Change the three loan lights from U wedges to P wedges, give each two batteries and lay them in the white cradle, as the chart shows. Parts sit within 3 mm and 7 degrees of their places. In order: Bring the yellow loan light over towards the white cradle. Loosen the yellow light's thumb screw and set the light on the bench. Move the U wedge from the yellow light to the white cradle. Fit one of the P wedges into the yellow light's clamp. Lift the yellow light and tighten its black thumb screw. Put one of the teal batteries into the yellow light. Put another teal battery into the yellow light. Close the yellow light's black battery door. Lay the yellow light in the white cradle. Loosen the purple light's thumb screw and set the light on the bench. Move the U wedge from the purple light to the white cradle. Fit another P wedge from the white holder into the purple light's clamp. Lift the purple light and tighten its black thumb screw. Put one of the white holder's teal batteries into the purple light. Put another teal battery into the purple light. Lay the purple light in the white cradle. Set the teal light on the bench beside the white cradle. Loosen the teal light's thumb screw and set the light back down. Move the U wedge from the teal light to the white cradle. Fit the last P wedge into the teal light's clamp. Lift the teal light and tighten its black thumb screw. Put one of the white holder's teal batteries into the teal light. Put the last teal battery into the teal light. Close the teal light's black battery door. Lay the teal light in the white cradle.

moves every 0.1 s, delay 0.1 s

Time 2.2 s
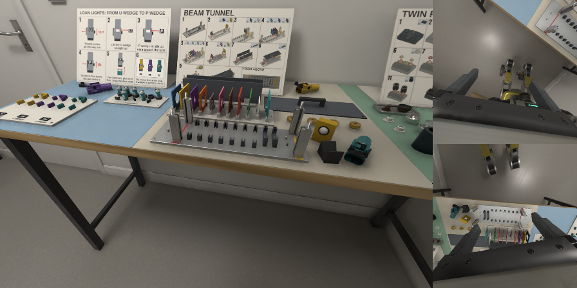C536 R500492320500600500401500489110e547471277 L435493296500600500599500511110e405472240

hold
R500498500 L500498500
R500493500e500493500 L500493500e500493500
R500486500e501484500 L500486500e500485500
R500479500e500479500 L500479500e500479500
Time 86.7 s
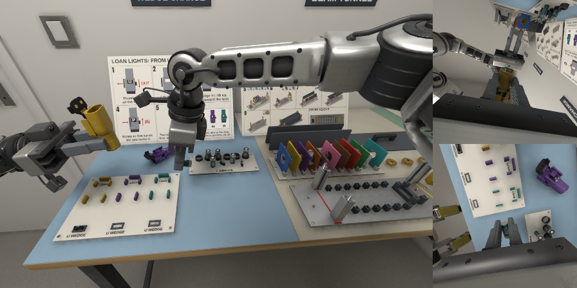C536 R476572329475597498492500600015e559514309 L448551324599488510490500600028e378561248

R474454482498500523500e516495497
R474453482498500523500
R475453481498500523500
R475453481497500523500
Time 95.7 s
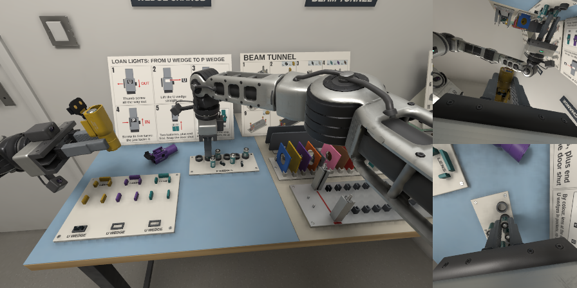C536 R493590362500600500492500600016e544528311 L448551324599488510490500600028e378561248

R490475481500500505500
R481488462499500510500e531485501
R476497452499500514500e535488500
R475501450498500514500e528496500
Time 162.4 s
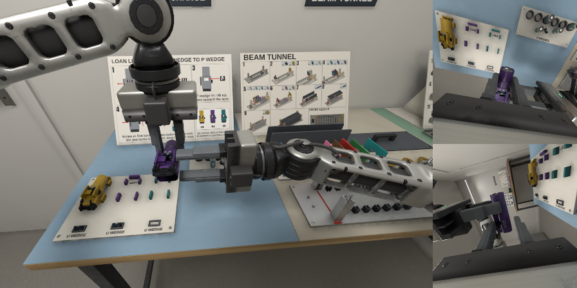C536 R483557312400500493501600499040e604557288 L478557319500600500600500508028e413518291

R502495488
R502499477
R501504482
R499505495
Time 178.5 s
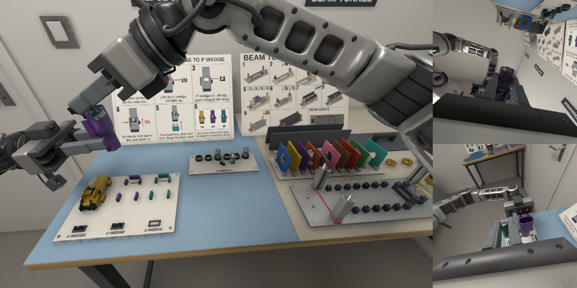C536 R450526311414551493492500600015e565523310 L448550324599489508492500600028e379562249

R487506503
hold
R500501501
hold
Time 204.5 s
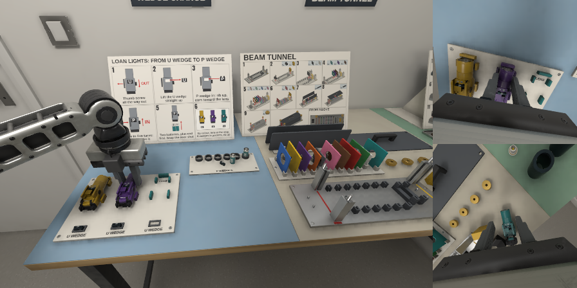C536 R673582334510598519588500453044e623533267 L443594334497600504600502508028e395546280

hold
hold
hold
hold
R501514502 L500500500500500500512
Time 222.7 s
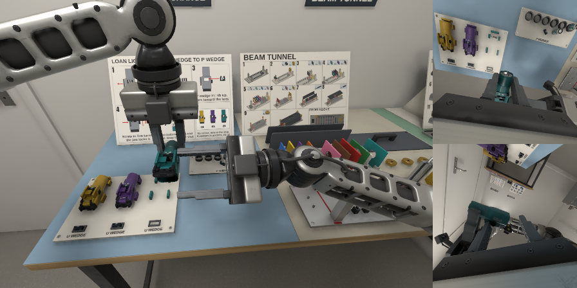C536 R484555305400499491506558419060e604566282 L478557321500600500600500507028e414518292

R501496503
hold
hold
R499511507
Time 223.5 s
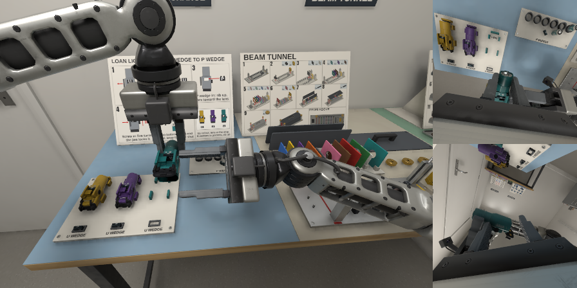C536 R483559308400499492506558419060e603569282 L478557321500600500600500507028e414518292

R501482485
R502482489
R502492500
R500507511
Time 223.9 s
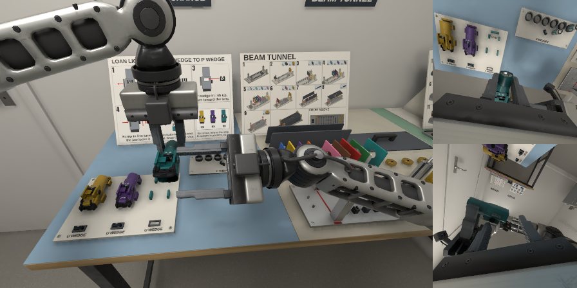C536 R484554304400499492506558419060e605565283 L478557321500600500600500507028e414518292

R498518514
R498517507
R499507498
R500492490
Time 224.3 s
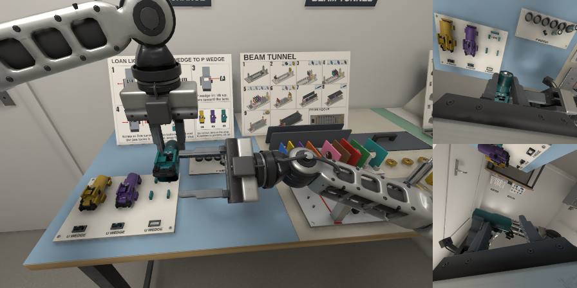C536 R483559308400499492506558419060e603569282 L478557321500600500600500508028e414518292

R501482485
R501481489e504492501
R501492499
R500507510
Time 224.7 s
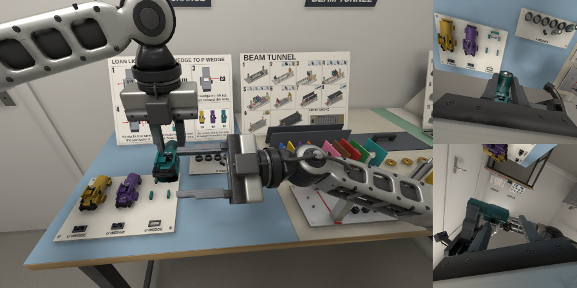C536 R484554305400499492506558419060e604566282 L478558321500600500600500507028e414518292

R499518514
R498517508
R498508499
R499500495
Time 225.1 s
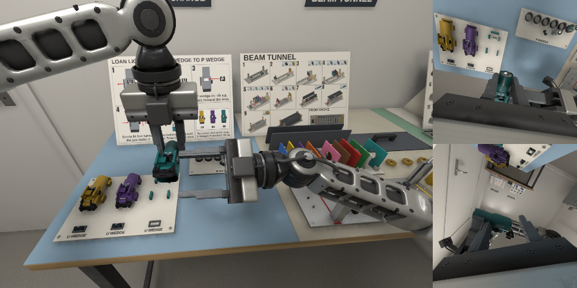C536 R483560308400498492506558419060e602570282 L478558321500600500600500507028e414518292

R500495494 L500499500
R501493498
R501493502
R501494502501499501500
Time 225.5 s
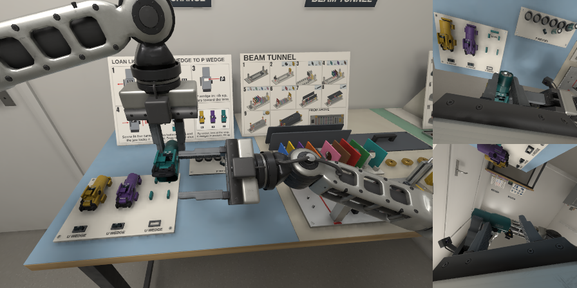C536 R483558308400499492506558418060e603569282 L478557321500600500600500507028e414518292

hold
hold
hold
R515499502501500499500
R529499504504498497500
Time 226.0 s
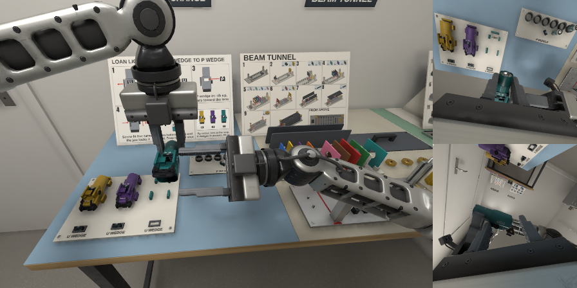C536 R484557308400498492506558419060e603569282 L478558321500600500600500507028e414518292

R530507512513488491500
R522515523524478484460 L501502500
R516520530530473480460 L503513503500501500500
R515523531531471479466 L507527505499503500500
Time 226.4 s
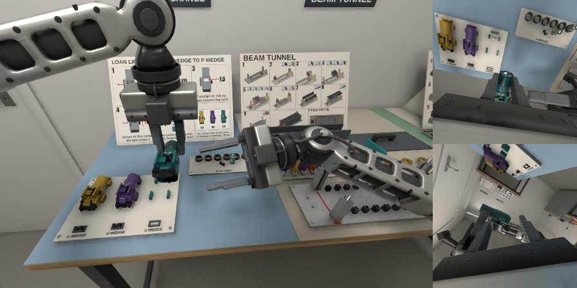C536 R495561315406519473532573439033e601562288 L478558321500600500600500507028e414519292

R515523532531471479500 L511539506499504499500
R515522534531471478500 L513545507500505499500
R516522536531471478500 L513548507500505499500
R517522537532471478500 L512548506500504499500
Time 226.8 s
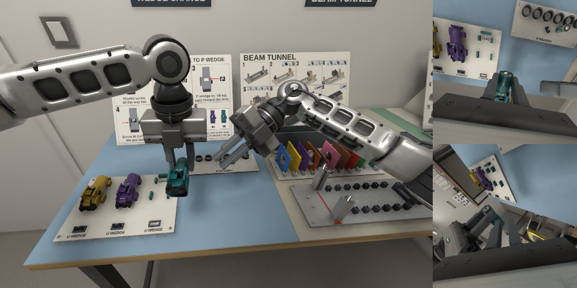C536 R502571329434561456569572496014e585551303 L483575324500600499600500501028e418529295

R517522538532471478500 L508544504500503500500
R517520540532471479500 L503538502e503515501
R517518541531472479500 L501528501
R515516539530473480500 L500518500
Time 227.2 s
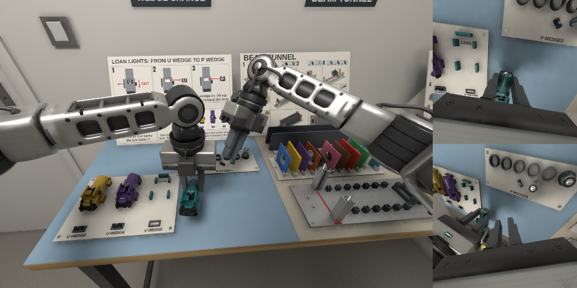C536 R510579345475593472576537554014e572540310 L486593326500600499600500497028e420536296

R512512532524478484500 L500509500
R508509523517485489500 L500503500500500500512
R504505513510492494500 L500500500
hold
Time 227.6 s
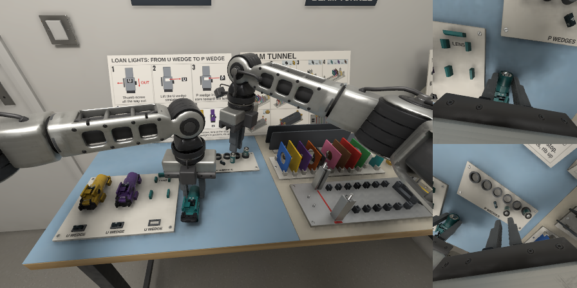C536 R514583356498600496562504579014e568537310 L486596326501600499600499497040e420537296

hold
L500498500
L500487500
L500477500500497500500
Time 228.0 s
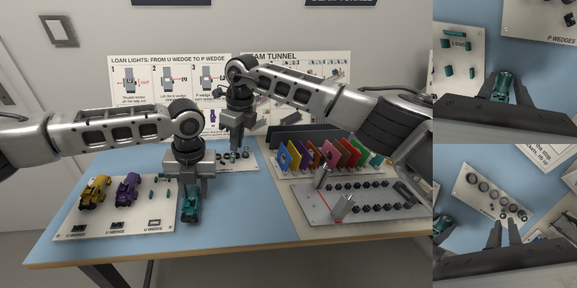C536 R514583357500600500560500580014e568536310 L486595326500600499600499497040e420536296

L500477497500484500500
L500483494500471500470
L499489493500463500500
L499493494500460500500e495494498
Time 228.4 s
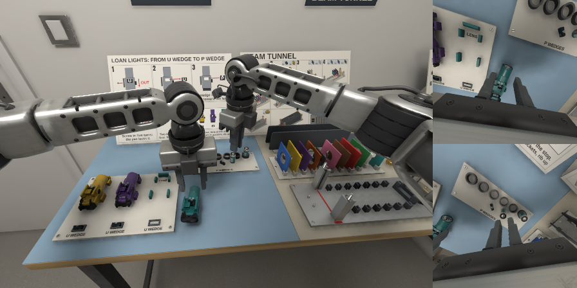C536 R514583357500600500560500580014e568536310 L486587324501600500597499526011e419533296

L499495493500459500500
L499496493500459500500
L499496493500459500500
L499495493499460501500
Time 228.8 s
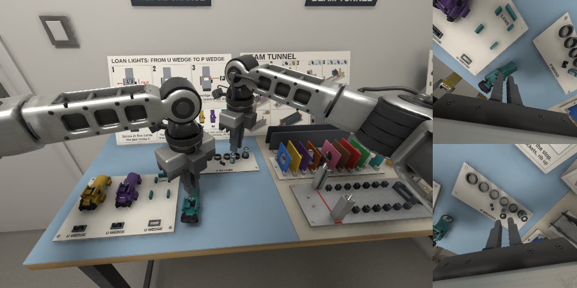C536 R514584357500600500560500580014e568537310 L485585321501600500565499576009e417532295

L499495493499461501500
L499496494500464500500e498494499
L499497495500472500500
L500498496500481500500
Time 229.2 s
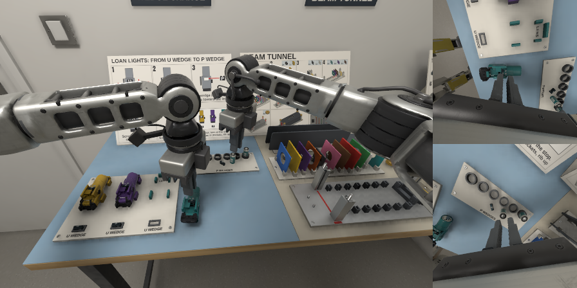C536 R514584357500600500560500580014e568537310 L485583318500600500516500599009e417530295

L500499498500490500500
hold
hold
hold
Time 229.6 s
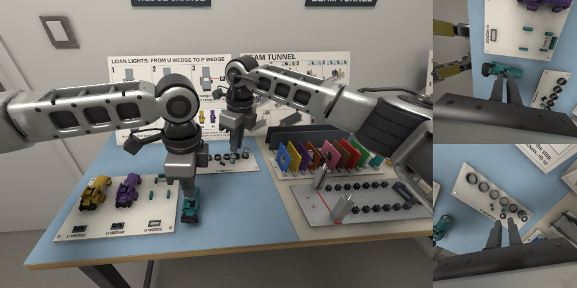C536 R514584357500600500560500580014e568537310 L485583318500600500503500600009e416530295

L500500500500500500500
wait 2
L500513501
L500524501
L500524500
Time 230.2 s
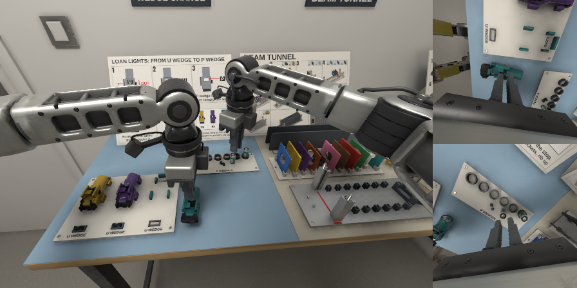C536 R514584357500600500560500580014e568537310 L485588318500600500503500600009e416533295

L500515500
L500508500
hold
hold
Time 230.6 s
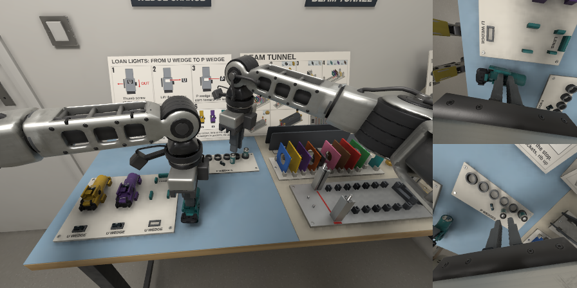C536 R514584357500600500560500580014e568537311 L485592318500600500503500600009e416535295

L500501500500500500491
hold
hold
hold
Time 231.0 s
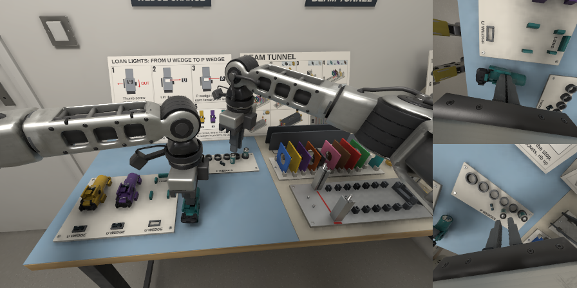C536 R514584357500600500560500580014e568537311 L485592318500600500503500600002e416535295

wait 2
R489503498 L500494500
R479506496 L499486499
R476507495 L493476496500499500500
R480506497 L484473492500497500500
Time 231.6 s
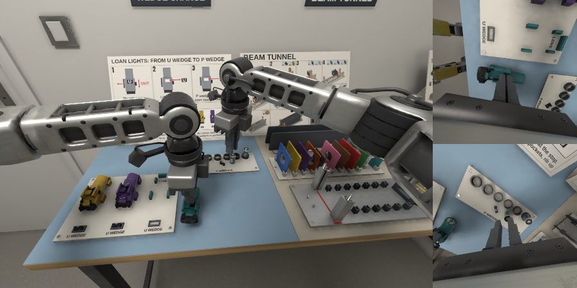C536 R510585357500600500560500580014e565537311 L485589318500600500503500600002e416534295

R487504498 L471481485500496500500e470489485
L461495479499494500500e462496479
L461508478499494500500e464502477
L469517482500495500500
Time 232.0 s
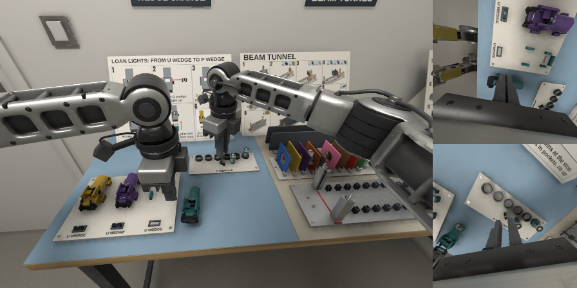C536 R504587356500600500560500580014e561538311 L471582311500600500495500600002e401531286

L482523490
L493523497
L499516499
hold
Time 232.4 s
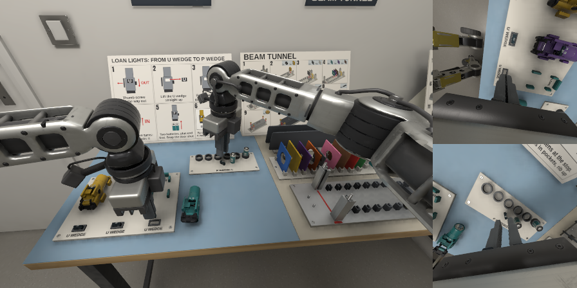C536 R504586356500600500560500580014e561538311 L465591307500600500493500600002e396534283

hold
hold
hold
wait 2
R500512501500502500500 L500502501500500496500
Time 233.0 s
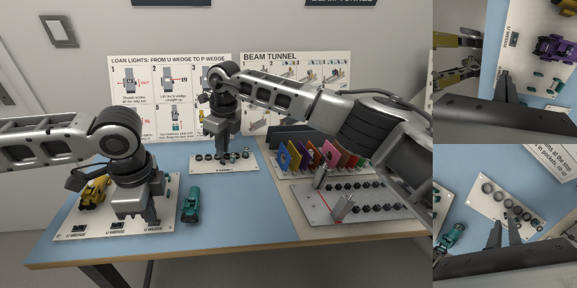C536 R504586356500600500560500580014e561538311 L465591307500600500492500600002e396534283

R500523502500504500500 L500505501500500491500
R499524501500504500500 L500506501501500489500
R499516500 L500505501501500490500
R500508500 L500504500
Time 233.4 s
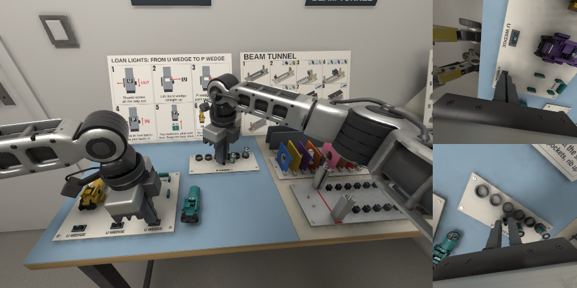C536 R504595356500600500563500577014e561542311 L465593307514599501492500600002e391538278

L500504499
L499502500
L498501500500500502500
L499501500499500507500
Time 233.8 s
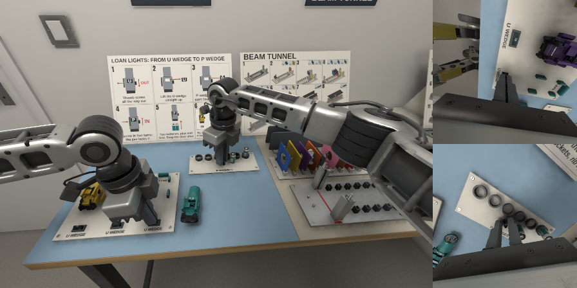C536 R504596356500600500563500577014e561542311 L464594307515599501492500600002e391538277

L500501500499500512500
L500502500499500511500
L500502500500500507500
hold
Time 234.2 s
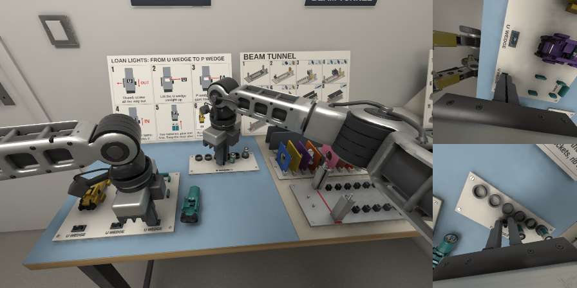C536 R504596356500600500563500577014e561542311 L464595307501600500492500600002e395537282

hold
hold
R500500500500500500486
hold
hold
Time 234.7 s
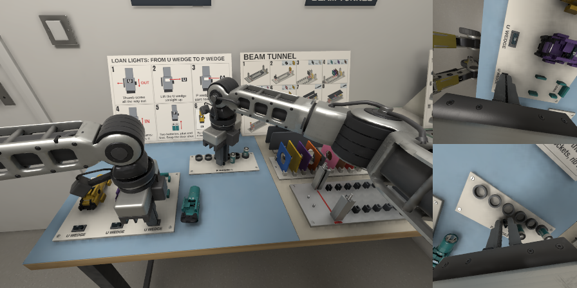C536 R504595356500600500563500577004e561542311 L465595307500600500493500600002e397537283

hold
hold
hold
L500500500
L500500500500500500510
L500500500500500500508
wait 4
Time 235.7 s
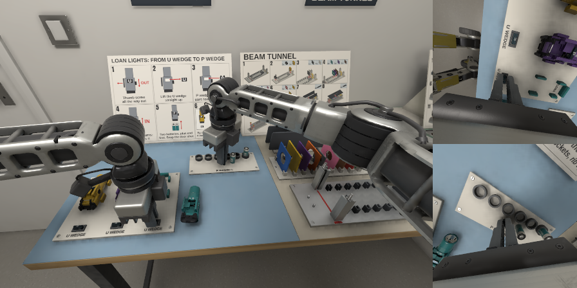C536 R504595356500600500563500577005e561542311 L465595307500600500493500600009e397537283

R500498500 L500498500
R500487500 L501488500
R499475498500499500500 L500476501500502500500
R495470487500494500500 L494469503500510500500
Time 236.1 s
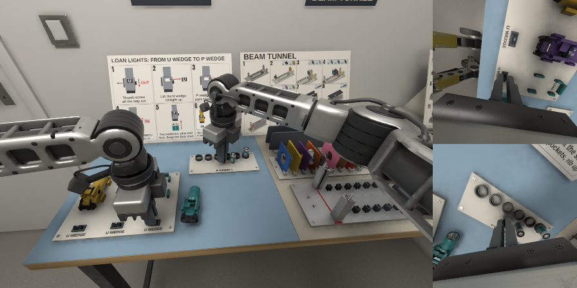C536 R504590356500600500563500578005e561540311 L465590307500600500494500600009e397534283

R491473474499488500500 L485469506500520500536
R487483463499482500500 L477480508500532500500e486488487
R485494456498478500500 L471493510500542500500
R483499453498477500500 L468500512499546500500
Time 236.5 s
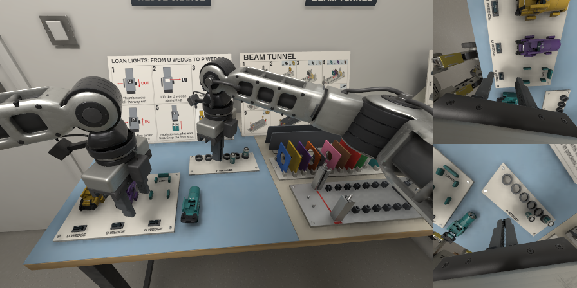C536 R499583341500600499542501591005e564537311 L456582311500600501537499593045e391531278

R483500453498477501500 L467502512499546501500
R484499453498477501500 L468502512500546501500
R485501456498479500500 L469501511500547500500
R489507469498485500500 L469501511500546500500
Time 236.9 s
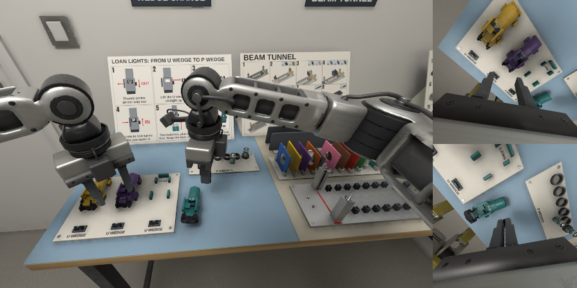C536 R492583322500600497511503599005e562538311 L442582316500600500587500549045e385532271

R494513483499492500500 L470501511500543500500
R498510494499497500500 L477501509500534500500e493499490
L484500506500524500500e496497494
L492500503500513500500
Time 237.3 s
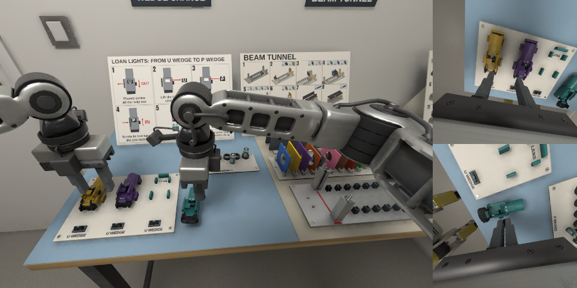C536 R490587317500600496503504600005e562541311 L433583319500600500600500504045e383533268

hold
L500500500
hold
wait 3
R493502500501500508500
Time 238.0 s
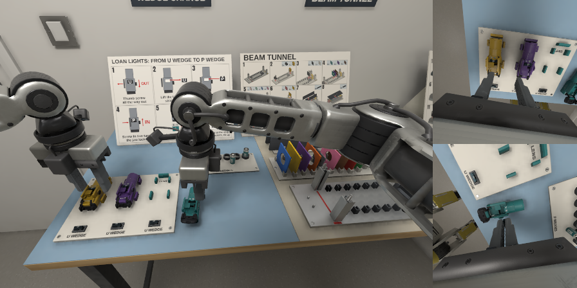C536 R490587317500600496503504600005e561541311 L431582320500600499600500497045e382533267

R487504499502500516500
R486505499502500519500
R488505499501500516500
R493507499500500509500
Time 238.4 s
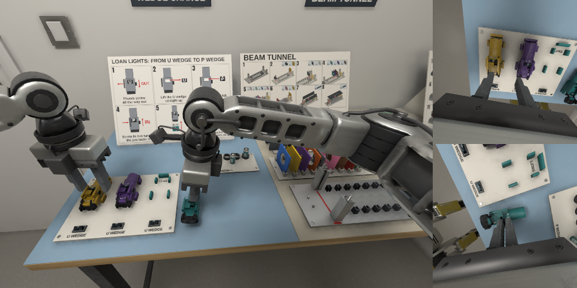C536 R486588317482598498503502600005e567545310 L431582320500600499600500497045e382533267

R497507499500500504500
R499505500
R500502501
R501501503
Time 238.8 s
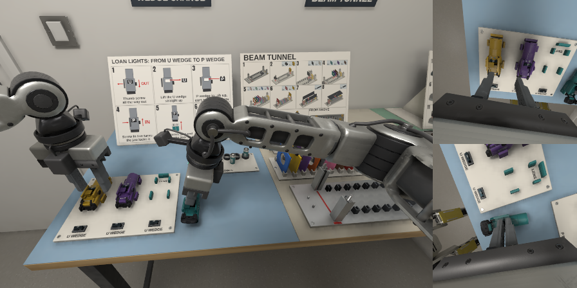C536 R484590317473596498502502600005e570548309 L431582320500600499600500497045e382533267

R501501503500500498500
R501500502500500492500
R500500501500500486500
R500500501500500483500
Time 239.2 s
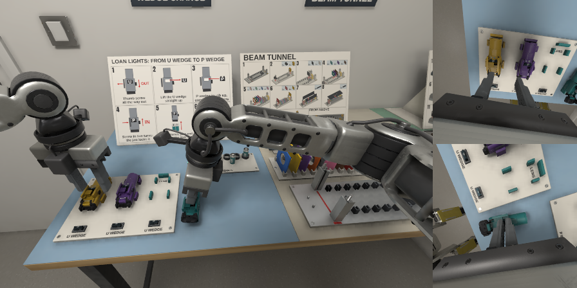C536 R485591318478598498502502600005e567547309 L431582320500600499600500497045e382533267

R500501500499500483500
R501500500500500489500
R501500500
R501501500
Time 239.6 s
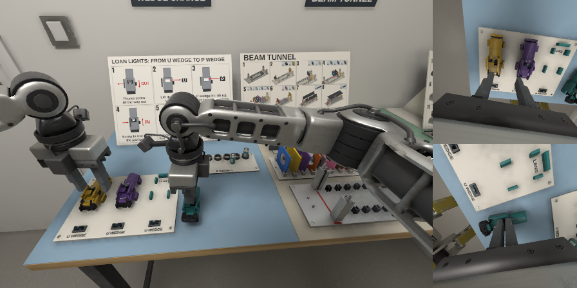C536 R485591318500600498503502600005e556542311 L431582320500600499600500497045e382533267

R501502500
R501502500
R501502501
R500503501
